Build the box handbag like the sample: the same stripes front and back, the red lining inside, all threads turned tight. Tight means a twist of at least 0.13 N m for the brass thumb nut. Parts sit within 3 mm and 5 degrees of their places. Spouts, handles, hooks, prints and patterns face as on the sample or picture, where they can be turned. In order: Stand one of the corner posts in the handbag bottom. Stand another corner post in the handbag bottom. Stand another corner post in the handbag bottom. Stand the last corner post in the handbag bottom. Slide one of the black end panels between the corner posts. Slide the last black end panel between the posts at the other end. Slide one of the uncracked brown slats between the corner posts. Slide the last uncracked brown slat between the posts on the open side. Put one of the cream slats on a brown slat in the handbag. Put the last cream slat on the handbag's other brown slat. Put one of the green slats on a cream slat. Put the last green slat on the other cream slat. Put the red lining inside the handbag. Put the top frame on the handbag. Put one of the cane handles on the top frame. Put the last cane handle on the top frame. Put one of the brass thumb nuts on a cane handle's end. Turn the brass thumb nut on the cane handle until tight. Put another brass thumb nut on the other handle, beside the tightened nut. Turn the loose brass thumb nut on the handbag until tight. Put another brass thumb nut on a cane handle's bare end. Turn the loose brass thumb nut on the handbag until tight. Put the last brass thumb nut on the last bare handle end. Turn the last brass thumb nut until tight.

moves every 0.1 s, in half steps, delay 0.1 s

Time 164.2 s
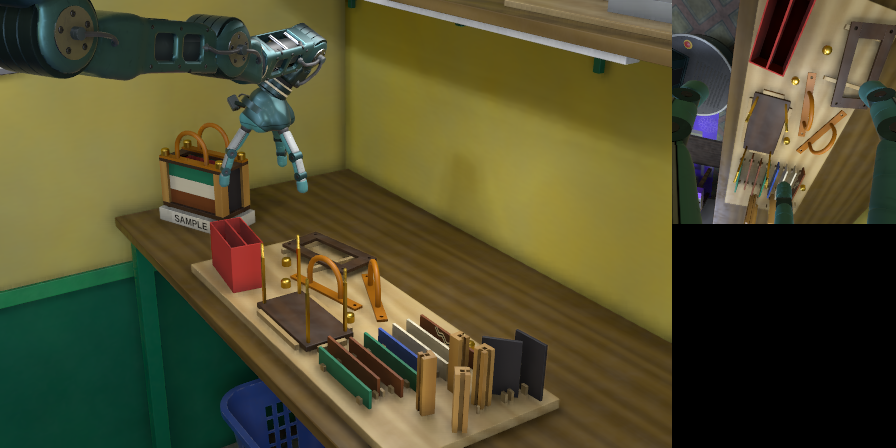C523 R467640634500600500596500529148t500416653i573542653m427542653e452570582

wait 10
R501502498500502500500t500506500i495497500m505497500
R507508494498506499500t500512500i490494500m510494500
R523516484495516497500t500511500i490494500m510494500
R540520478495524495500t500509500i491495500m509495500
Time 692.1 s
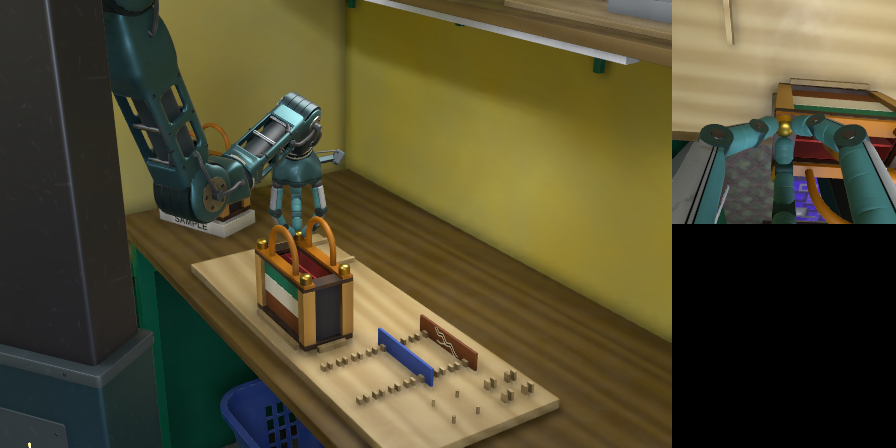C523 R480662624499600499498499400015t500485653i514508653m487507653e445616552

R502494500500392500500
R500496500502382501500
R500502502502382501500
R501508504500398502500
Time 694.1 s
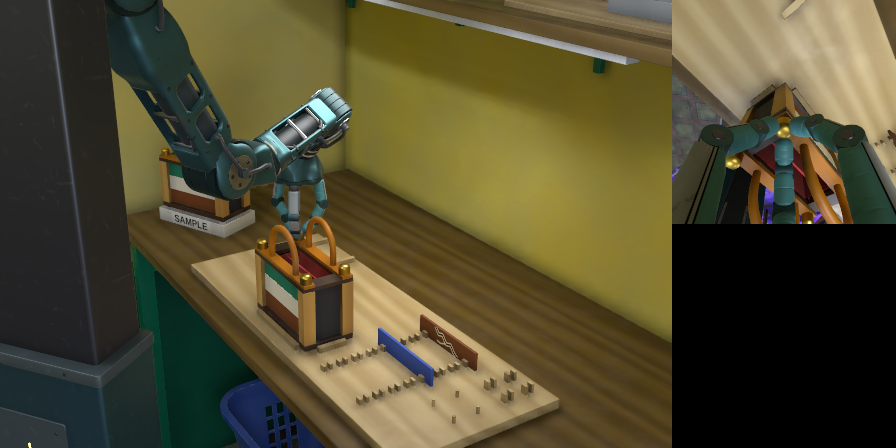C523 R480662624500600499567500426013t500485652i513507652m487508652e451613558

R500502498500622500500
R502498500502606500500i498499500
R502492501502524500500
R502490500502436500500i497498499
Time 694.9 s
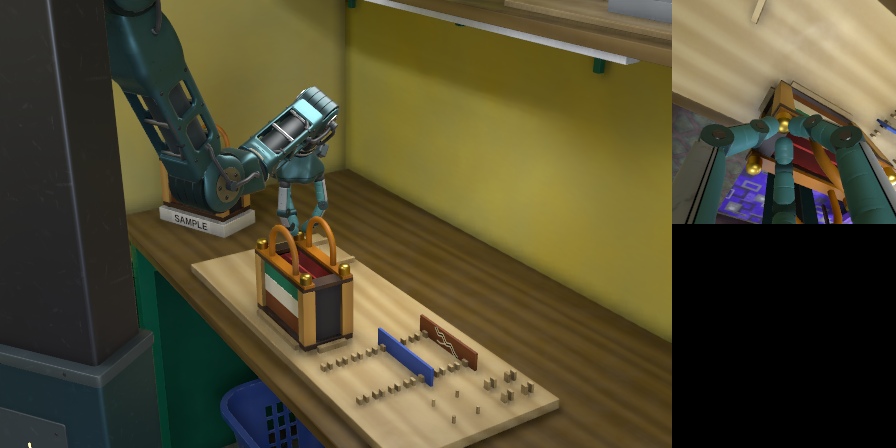C523 R480661623500600499568499427012t500485653i512507652m487507652e453611560

R500510502500480502500
R500512500500566500500
R500510498500610498500i501501501
R499508496500620498500
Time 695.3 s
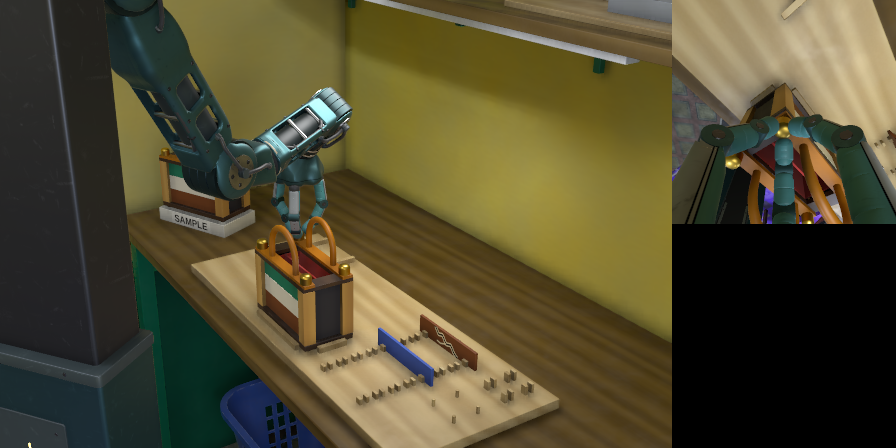C523 R480662624500600500567500426013t500485652i512507652m487508652e451613558

R500502498500622500500
R500498500500606500500
R502494500502526500500
R501490498502438500500i498499499
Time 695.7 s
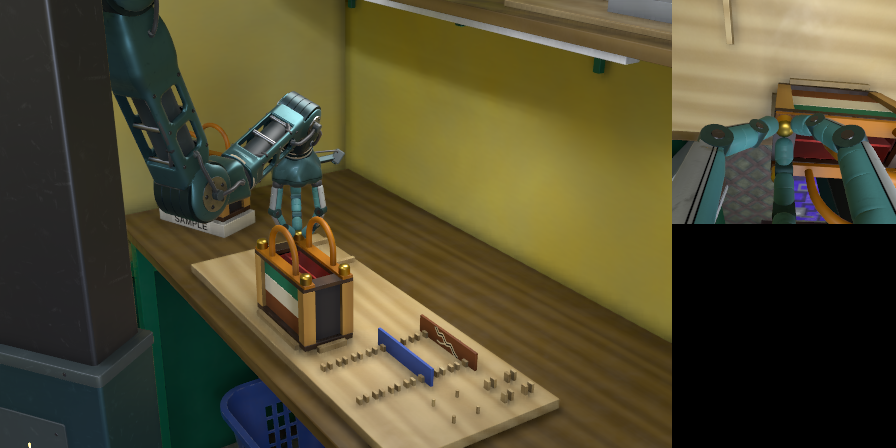C523 R480662624500600499498499400015t500485653i515508653m487508652e445616552

R502492500500392500500
R502496501500382500500
R501502504502382500500
R500504502502390501500
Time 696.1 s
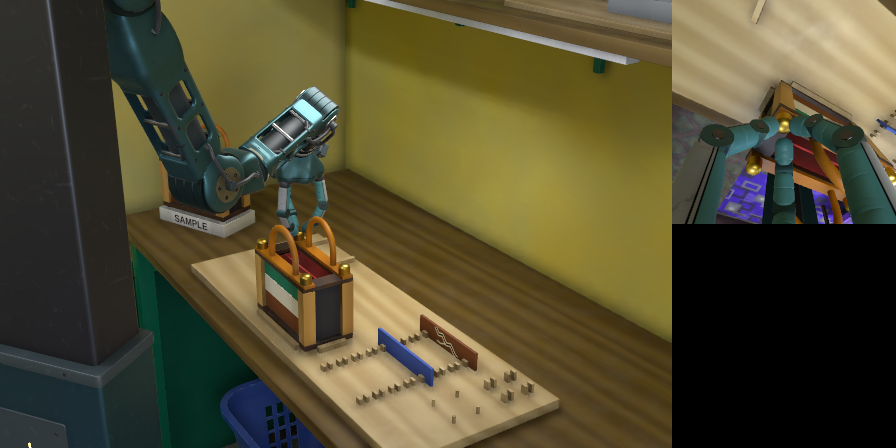C523 R480661623500600499568499427013t500485653i513507653m487508652e453611560

R500502502500430502500
R500500500
hold
R500500498500500500500
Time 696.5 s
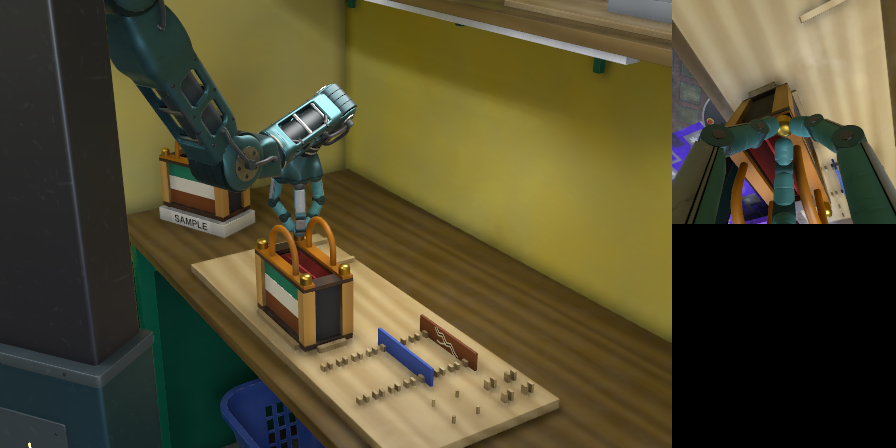C523 R480661624500600500592500461013t500485653i513507653m487508652e456608565

R500500500
hold
R500500502500502500500t500497500i502501500m498501500
R500500500500512500500t500493500i507504500m494503500
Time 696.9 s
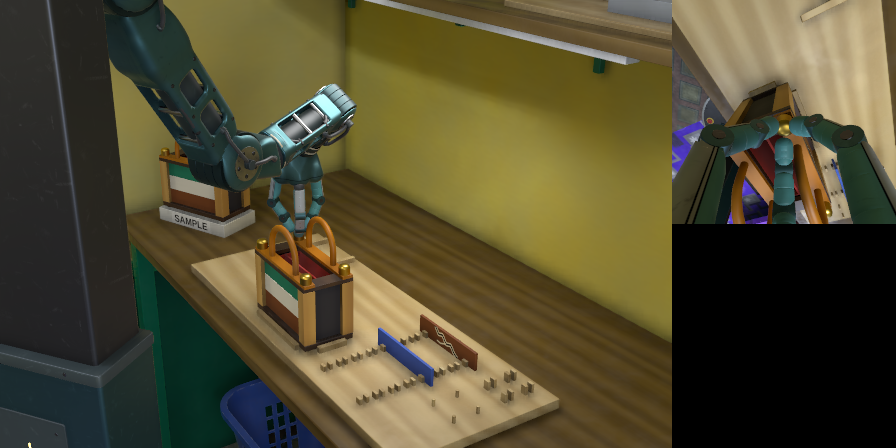C523 R480661624500600500592500461013t500485652i513507653m487508652e456608565

R500500500500524500500i506503500
R500502498500530500500
R500506500500528500500
R500510500500516500500
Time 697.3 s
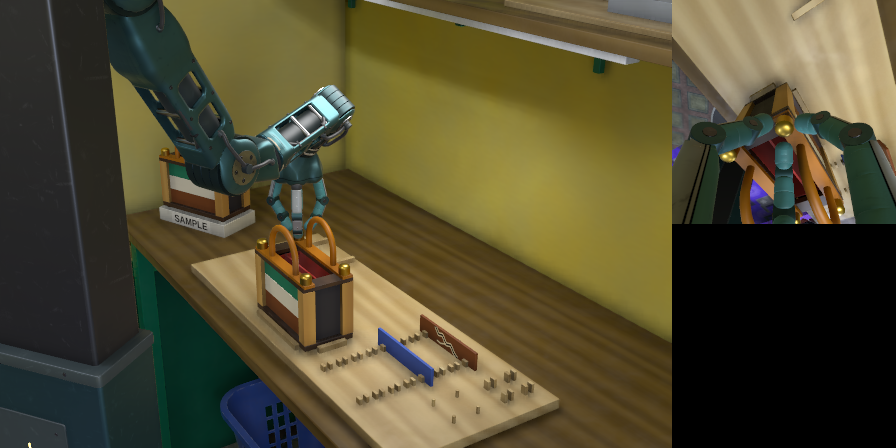C523 R480661624500600500584500446026t500479653i519511652m482511652e455610562

R500514500500506500500
hold
hold
R500500500
